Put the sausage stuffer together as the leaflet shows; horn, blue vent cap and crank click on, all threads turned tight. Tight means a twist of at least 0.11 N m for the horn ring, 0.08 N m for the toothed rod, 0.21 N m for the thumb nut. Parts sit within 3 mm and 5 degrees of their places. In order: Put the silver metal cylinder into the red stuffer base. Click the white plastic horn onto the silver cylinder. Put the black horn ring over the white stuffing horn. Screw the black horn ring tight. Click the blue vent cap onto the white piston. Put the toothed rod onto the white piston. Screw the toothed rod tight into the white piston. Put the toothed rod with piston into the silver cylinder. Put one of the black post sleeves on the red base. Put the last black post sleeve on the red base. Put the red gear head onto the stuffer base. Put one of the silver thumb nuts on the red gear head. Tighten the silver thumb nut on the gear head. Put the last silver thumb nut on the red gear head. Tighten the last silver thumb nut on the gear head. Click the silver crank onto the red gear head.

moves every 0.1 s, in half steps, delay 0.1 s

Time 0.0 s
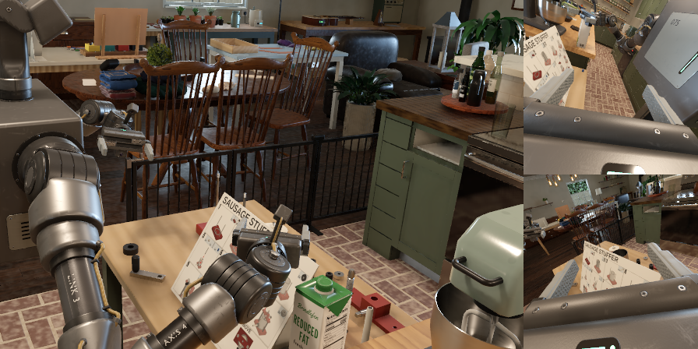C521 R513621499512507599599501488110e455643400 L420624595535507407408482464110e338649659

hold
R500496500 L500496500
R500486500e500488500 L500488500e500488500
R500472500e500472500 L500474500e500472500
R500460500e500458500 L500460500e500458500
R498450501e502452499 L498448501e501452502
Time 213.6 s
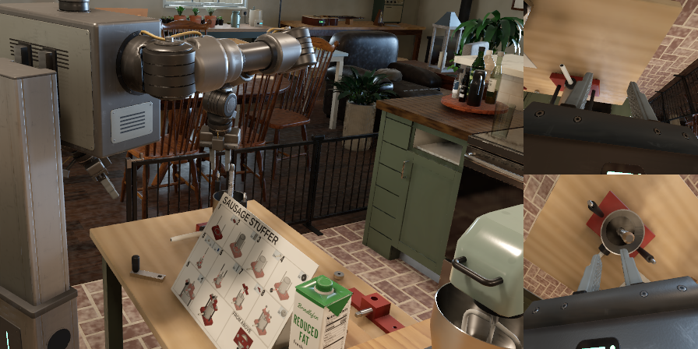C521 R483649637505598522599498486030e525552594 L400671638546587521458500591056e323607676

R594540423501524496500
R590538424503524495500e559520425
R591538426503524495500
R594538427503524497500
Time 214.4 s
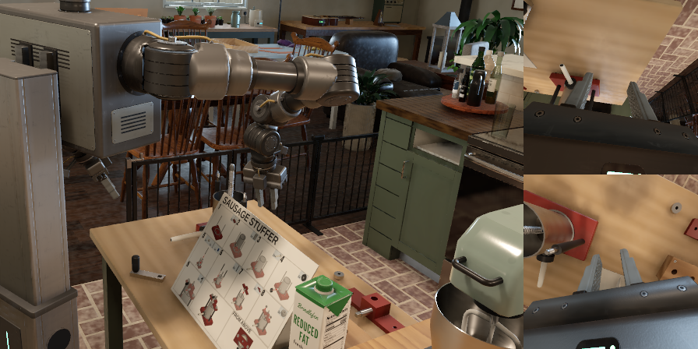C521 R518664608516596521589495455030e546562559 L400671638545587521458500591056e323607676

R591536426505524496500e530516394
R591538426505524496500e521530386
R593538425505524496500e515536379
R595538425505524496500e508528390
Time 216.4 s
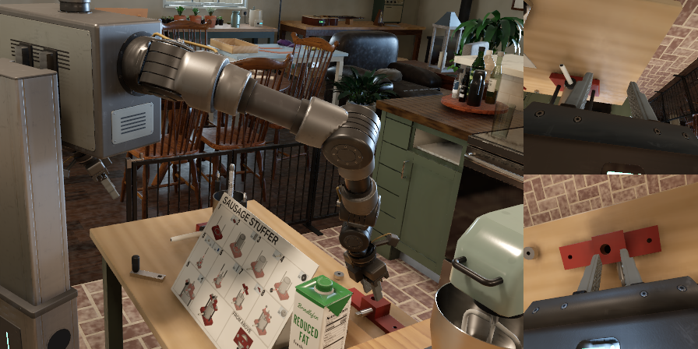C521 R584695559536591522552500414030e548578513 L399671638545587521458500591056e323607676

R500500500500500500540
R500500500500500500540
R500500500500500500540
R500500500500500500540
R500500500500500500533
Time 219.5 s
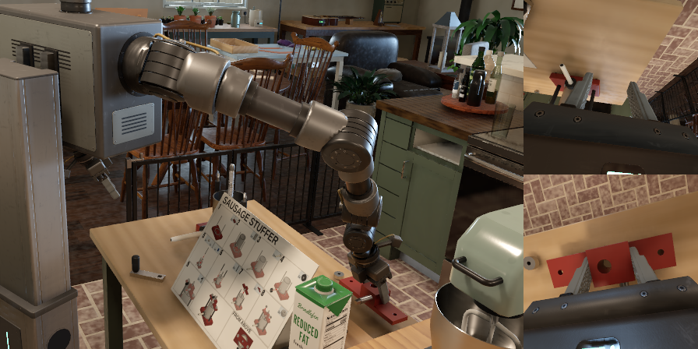C521 R585694564536591521551499414056e548578517 L400671638545587521458500591056e323607676

R428424567e509460504
R426428567e508466512
R424426570e508468521
R424426568e508472527
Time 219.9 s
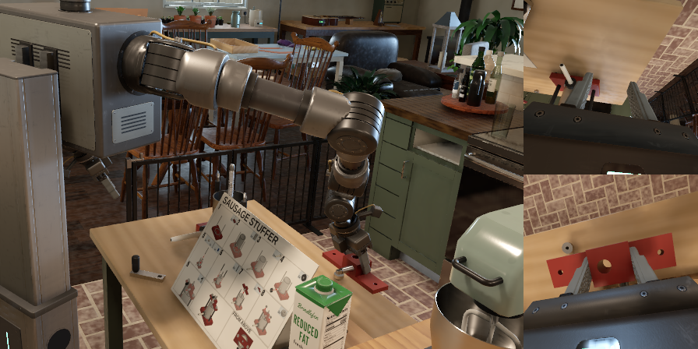C521 R572680577536591521551499414056e550571518 L400671638545587521458500591056e323607676

R424426568e507476538
R424426568e506474550
R424426570e504476563
R424426570e501472577
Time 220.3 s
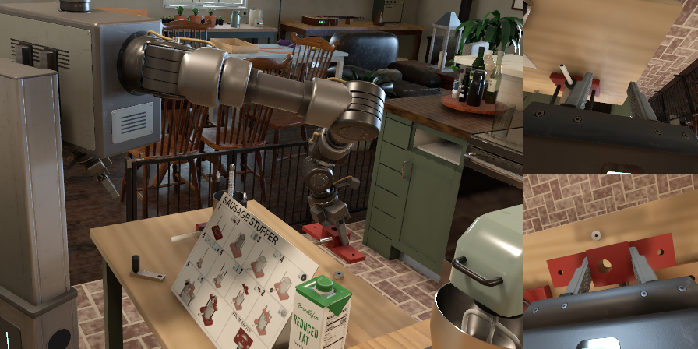C521 R558667589536591521551500414056e551566527 L400671638545587521458500591056e323607676

R424426570e496470588
R424426568e494464595
R424428568e486464602
R424428568e480460606
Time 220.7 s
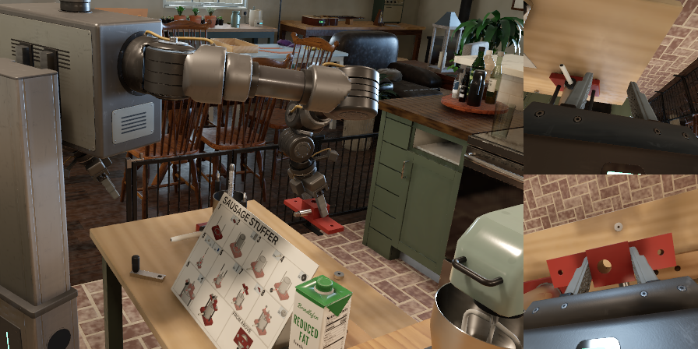C521 R544654602536591521551500414056e550560544 L400671638545587521458500591056e323607676

R422426568e472438618
R422426568e460416620
R422426568e448406621
R419430567e434404617
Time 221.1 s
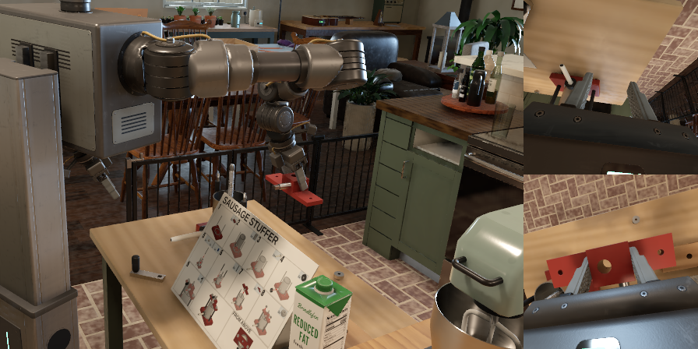C521 R530640615536591521551500414056e543546566 L400671638545587521458500591056e323607676

R417438566e427422608
R413448567e419432602
R407462568e410442599
R403472569e406456594
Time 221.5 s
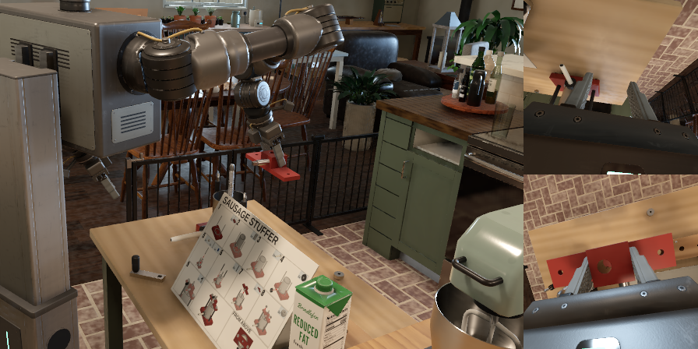C521 R513631628536591521551500414056e529533586 L400671638545587521458500591056e324607676

R401484568e407480587
R400490566e406488579
R409504560e404488571
R423514549e415498558
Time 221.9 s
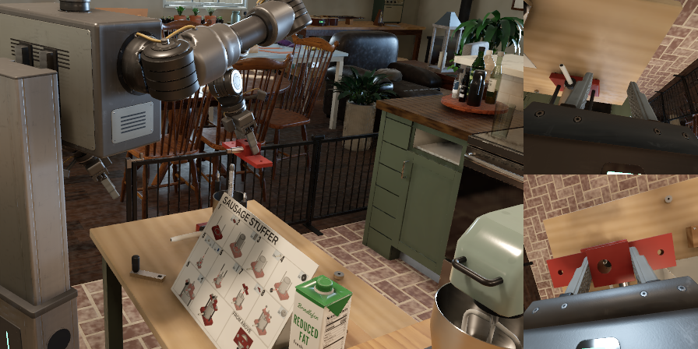C521 R495630641536591521551499414056e510529602 L400671639545587521458500591056e324607676

R449524531e445512539
R477530513e475526522
R498522501e498518507
hold
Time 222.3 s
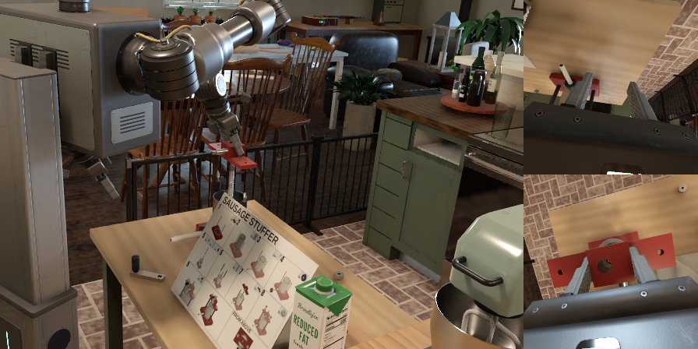C521 R488635645536591521551499414056e503533608 L399671639545587521458500591056e323607676

R501498498502500499500
hold
hold
R498502501
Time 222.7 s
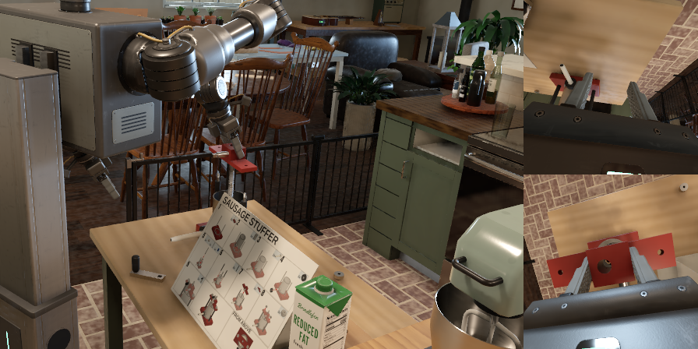C521 R489636645537591522551500414056e503533608 L400671638545587521458500591056e324607676

R502508501
R502514499
R502516499501500502500
R499516498
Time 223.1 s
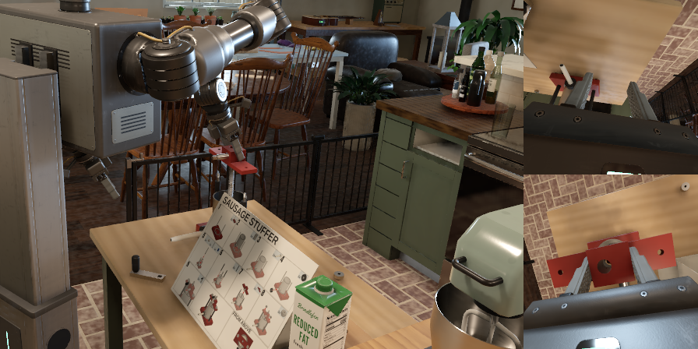C521 R489639645536591521551500414056e503536608 L400671638545587521458500591056e324607676

R499516498
R498520499
R498528499
R498536501
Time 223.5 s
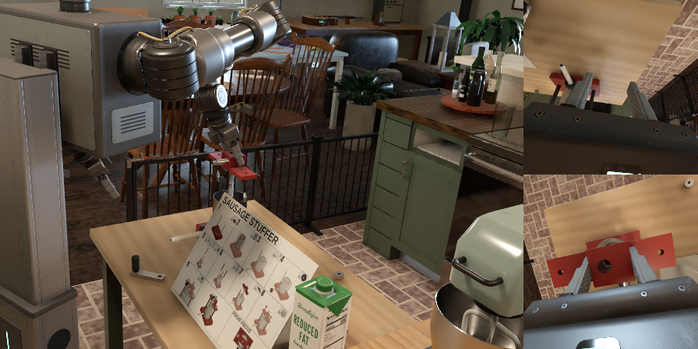C521 R489643645536591522551500414056e504540609 L400671638545587521458500591056e324607676

R500540500
R499538498
R499532498
R498518499
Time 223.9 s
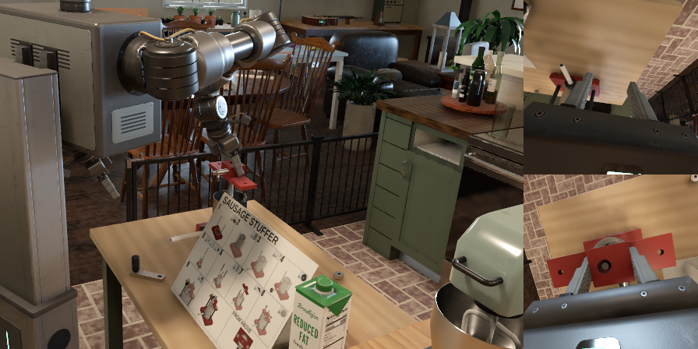C521 R489651645536591522551500414056e503546610 L400671639545587521458500591056e324607676

hold
R498496499
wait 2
R499498498
R499502498
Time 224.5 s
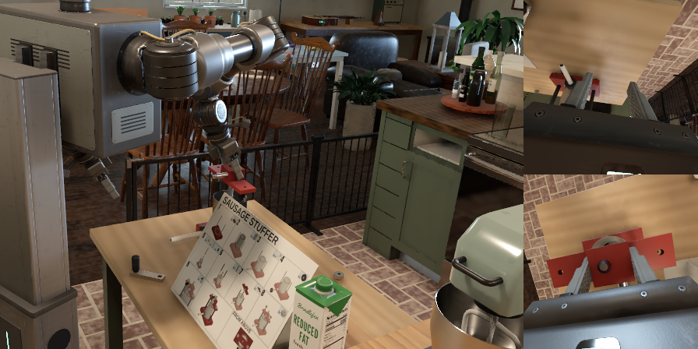C521 R489652645536591522551500414056e503548610 L400671638545587521458500591056e324607676

R499508498498500499500
R499508498
R498508499
R499508498e498502501
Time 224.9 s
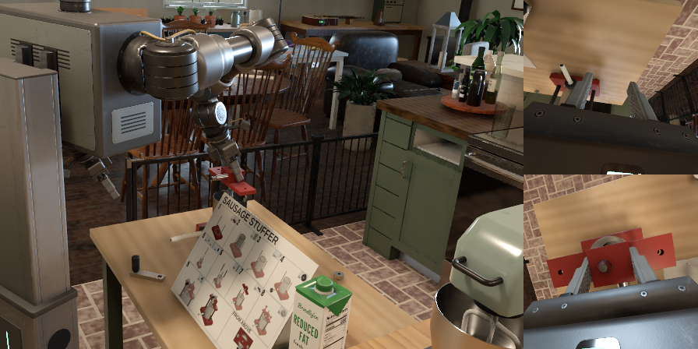C521 R489654645536591521551499414056e502549611 L400671638545587521458500591056e324607676

R499506498e495502504
R499502498
hold
hold
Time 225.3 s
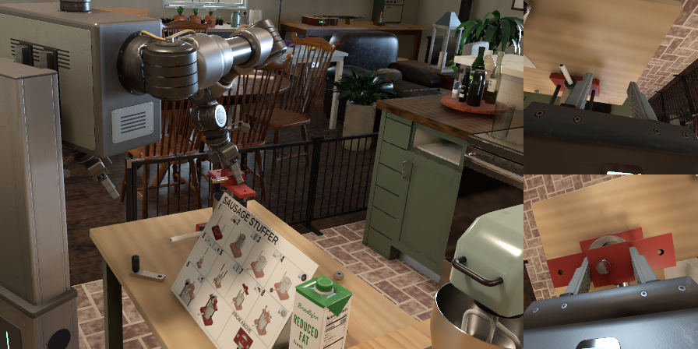C521 R489656645536591521551499414056e502550611 L400671638545587521458500591056e324607676

hold
R499502498
R499508498502500501500e512518497
R499514498e515528496
R500516500e513528494
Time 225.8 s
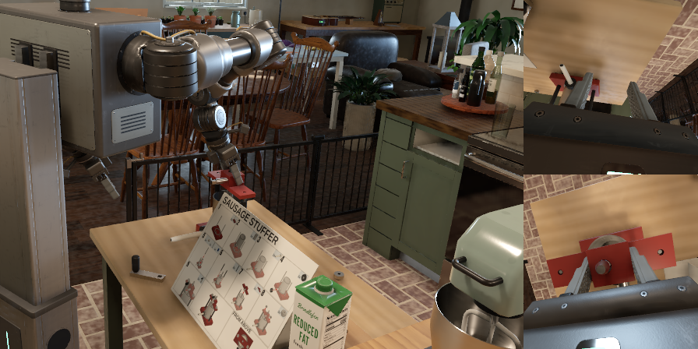C521 R489657645536591521551500414056e503553610 L399671638545587521458500591056e324607676

R499518498e507526496
R498516501e507520496
Re502510499 Le498498499
hold
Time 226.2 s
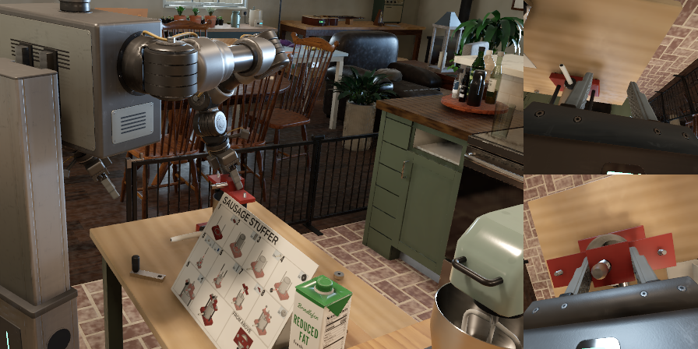C521 R489661645536591521551500414056e504557610 L400671639546587521458500591056e324606676

hold
hold
R499500498501500502500
hold
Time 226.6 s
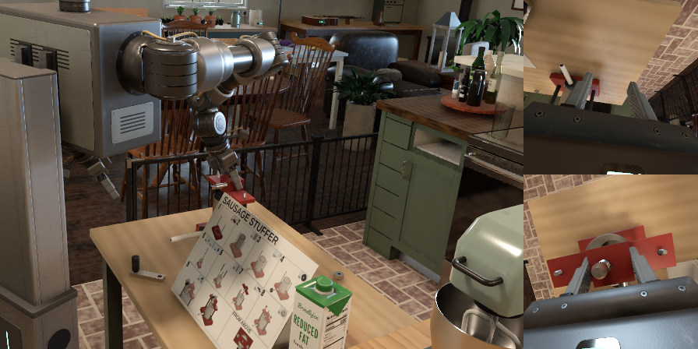C521 R489661645536591521551500414056e504557610 L399671638545587521458500591056e323607676

hold
R500496500500500500500
hold
hold
hold
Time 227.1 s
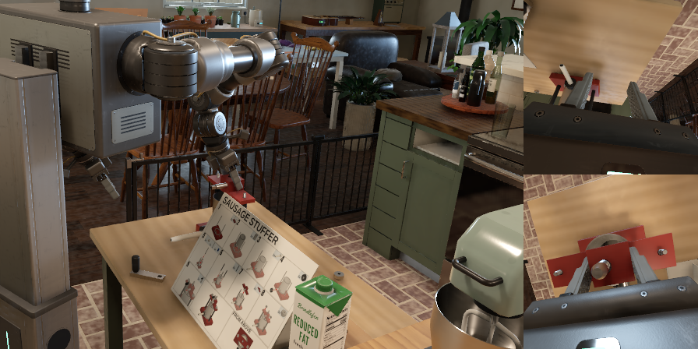C521 R489661645536591521551500414056e504557610 L400671638545587521458500591056e323607676

R499500498500500500514
hold
hold
R500500500
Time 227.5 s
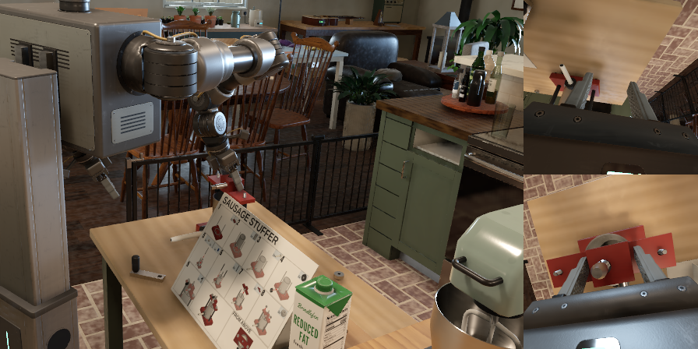C521 R489661645536591521551500414070e504557610 L399671638546587521458500591056e323607676

R498494499
R493480496
R483462490501500502500
R477442486
R474432474499498502500
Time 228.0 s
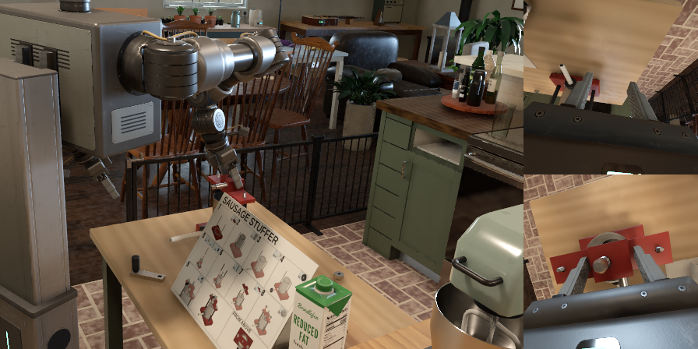C521 R487656644535591521551500414070e504552610 L400671638545587521458500591056e323607676

R478434460493492506500
R488452445487486512500
R505478432480482518500
R523502422479480521500
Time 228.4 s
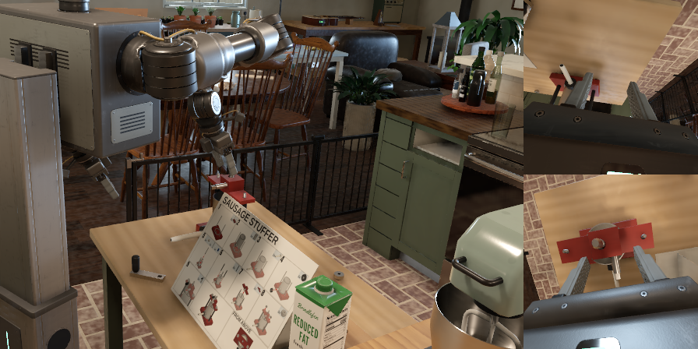C521 R483645636529594519556499417070e510544605 L399671638546586521458500591056e323607676

R545524416481480520500e592508428
R561538416484482517500e593518419
R573548421487488514500
R576550426491492511500
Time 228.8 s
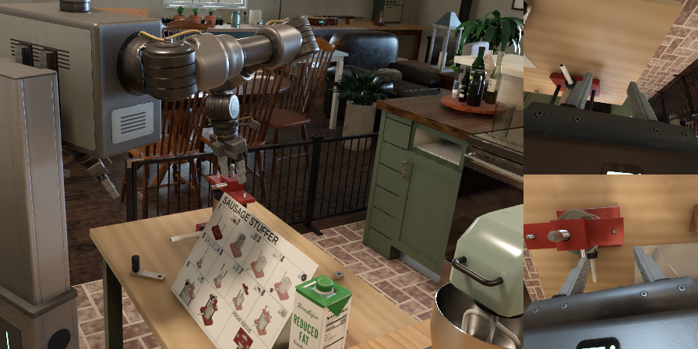C521 R492649620516598510567497425070e528547590 L400671638546587521458500591056e323606676

R578552430494492508500
R579552429496492507500e574552389
R580552431496492507500e565552386
R581554429493494506500e554546391
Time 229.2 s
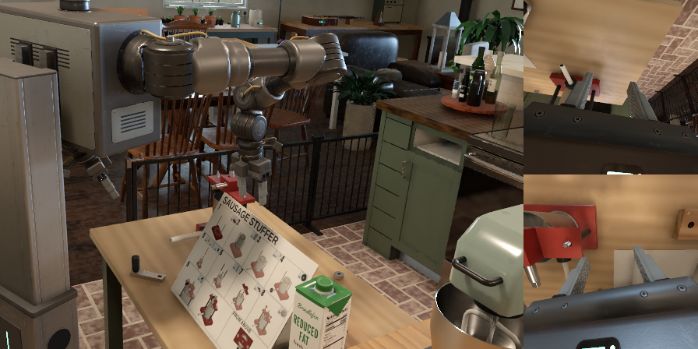C521 R507660607510599507571498429070e542556570 L399671638546587521458500591056e323607676

R578550432493494506500e541542397
R578552432494492508500e534546393
R578552432496492507500
R578550432496492507500
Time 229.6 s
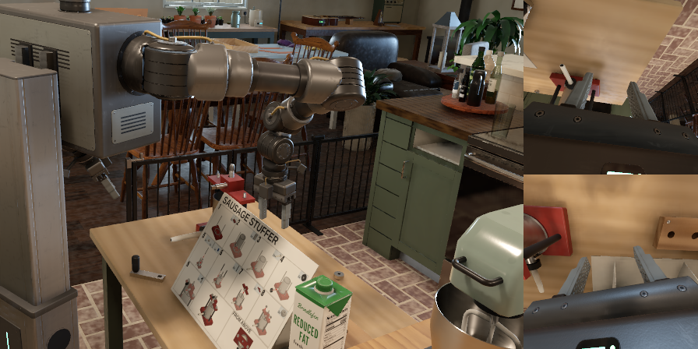C521 R522670594504600503574499433070e549564550 L399671638545587521458500591056e323607676

R572546438498494507500
R560540447497494505500e507522438
R545528462497496503500e503522453
R528518475
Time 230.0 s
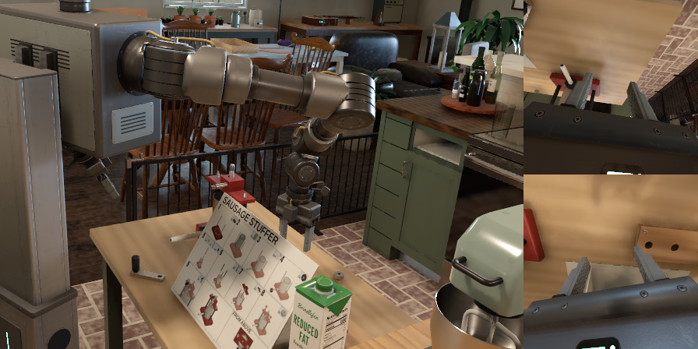C521 R535678582500600501577500436070e550568537 L400671638545587521458500591056e323607676

R513508488
R503502497501500502500
hold
R500500500500500500500
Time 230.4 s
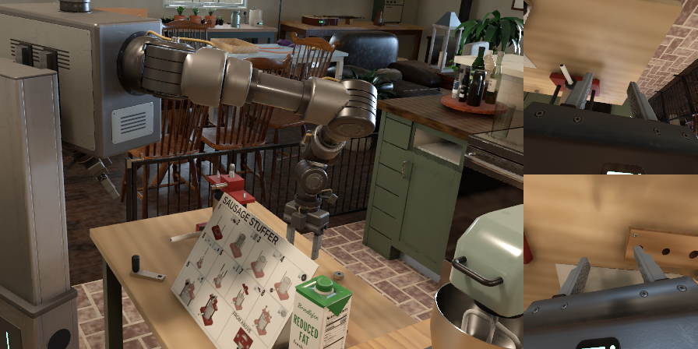C521 R538680580499600500577501436070e550569535 L399671638545587521458500591056e323607676

hold
hold
hold
B500500508
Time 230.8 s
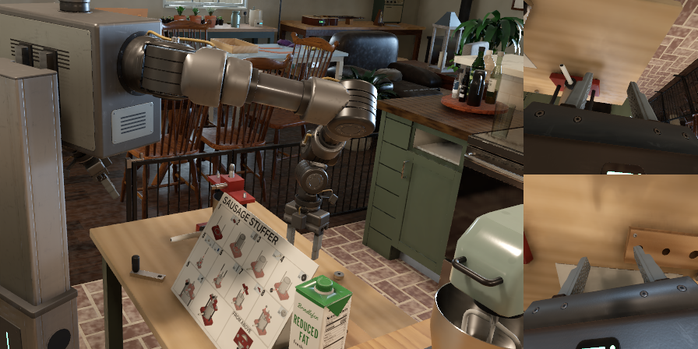C521 R538680580499600500577501436070e550569536 L400671638545587521458500591056e323607676

B500500525
R499500502 L498500501 B500500544
B500500556
R495498506 B500500558
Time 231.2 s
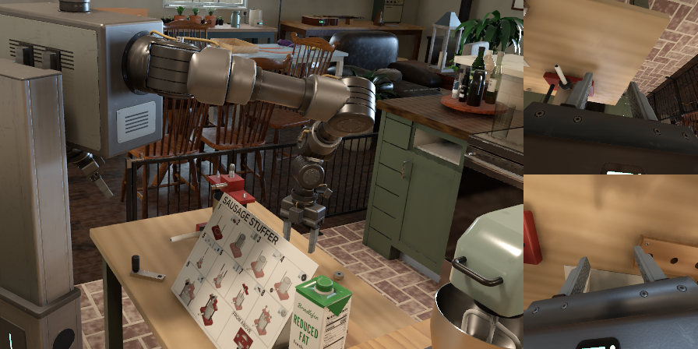C521 R534680595499600500583501445070e551569552 L390671638543587526448500586056e310607668

B500500551
B500500534
R503500495 B500500515
R507502494
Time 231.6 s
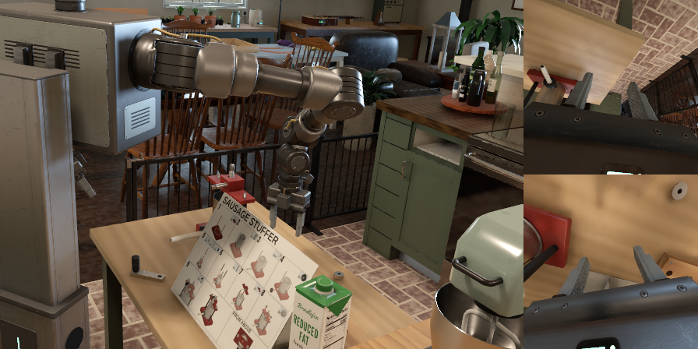C521 R527680610500600500589500454070e550569570 L380671638540586530439501579056e298607658

hold
R502500499
hold
R496498501 L498500501
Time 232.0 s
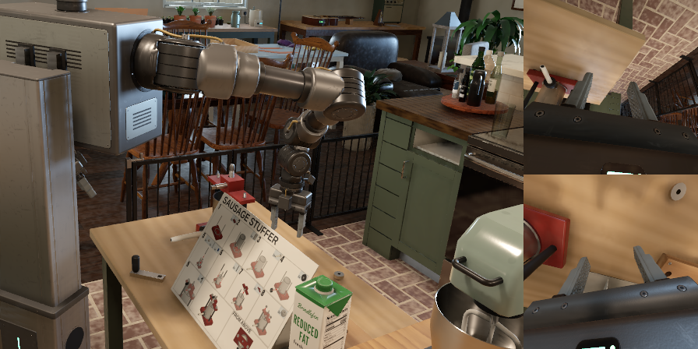C521 R528680609499600500589501454070e550569569 L381671638540587530440500580056e298607658

hold
hold
hold
hold
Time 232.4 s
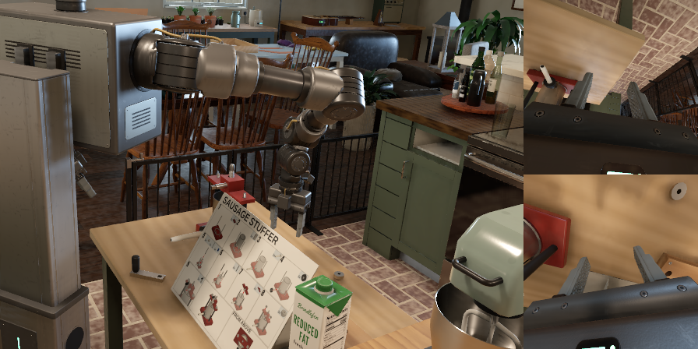C521 R528680609499600500589501454070e550569569 L381671638540587530440500580056e298607658

hold
R516506497500500500482
R536514496
R568526489
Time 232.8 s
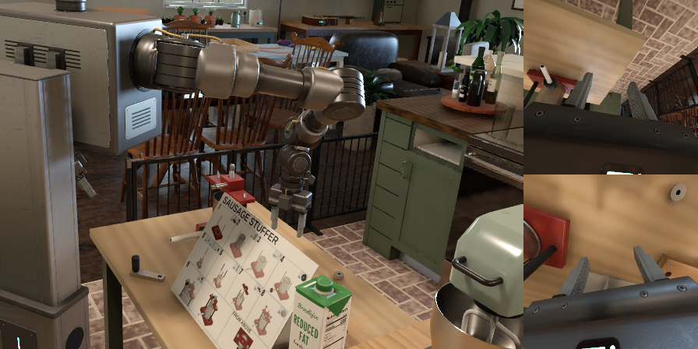C521 R531681609499600500589500454058e550570568 L381671638540587530440500580056e298607658

R586536488
R602542485
R606542486
R609540487
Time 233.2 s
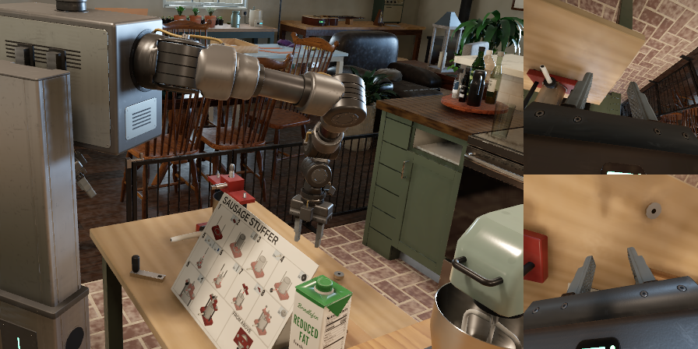C521 R549689606499600500589501454052e550573565 L381671638540587530440500580056e298607658

R604542487501500498500
R590546489
R570550490
R542548494
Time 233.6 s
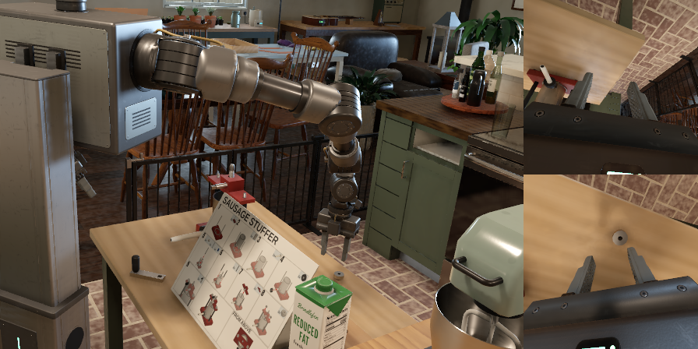C521 R567697604499600500589501454052e548580568 L381671638540587530440500580056e298607658

R516540497
R502522499
hold
hold
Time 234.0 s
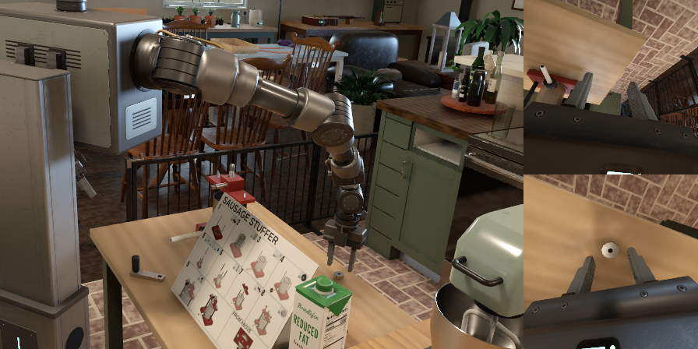C521 R569703604500600500589500454052e545585570 L381671638540587530440500580056e298607658

hold
hold
R501510502
R499520502
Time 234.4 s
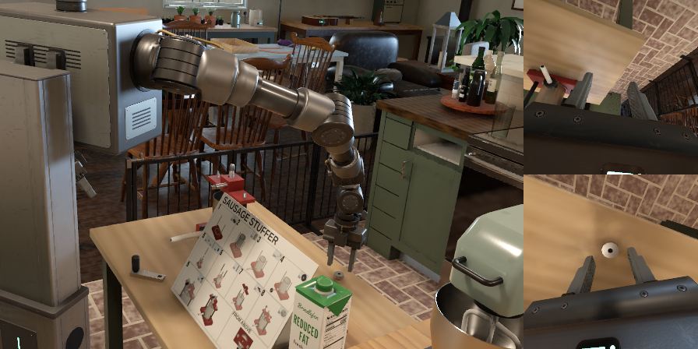C521 R569703604500600500589500454052e545586570 L381671638540587530440500580056e298607658

R498532501
R498536501498500501500
R500532500
R500526500
